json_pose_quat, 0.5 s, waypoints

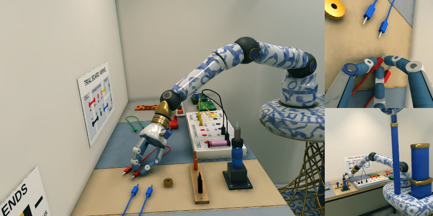R 734 399 821, 44 60 -67, 89 -23 39, 14, tips 0 -13 150, 17 10 147, -10 8 149. Base. Camera 617 1077 1234, 4 -95 -31, -100 -2 -8
{"arm": {"position": [0.734, 0.399, 0.821], "rotation": [0.078, -0.675, -0.615, -0.399], "gripper": 0.014, "thumb": [0.000, -0.013, 0.150], "index": [0.017, 0.010, 0.147], "middle": [-0.010, 0.008, 0.149]}, "base": [0.000, 0.000, 0.000]}

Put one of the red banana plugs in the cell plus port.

{"arm": {"position": [0.721, 0.389, 0.897], "gripper": 0.000, "thumb": [0.000, -0.006, 0.147], "middle": [-0.002, -0.002, 0.144]}}
